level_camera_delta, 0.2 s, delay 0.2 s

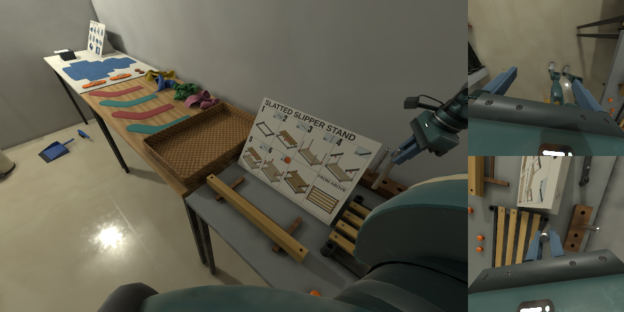R 455 372 405, -24 96 13, 34 -4 94, 15. L -447 263 113, 0 100 0, 90 0 43, 110. Base. Camera 1416, 0 67 74, 100 0 0

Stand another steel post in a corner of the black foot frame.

R485519504496517505492 L500500500 B500500500
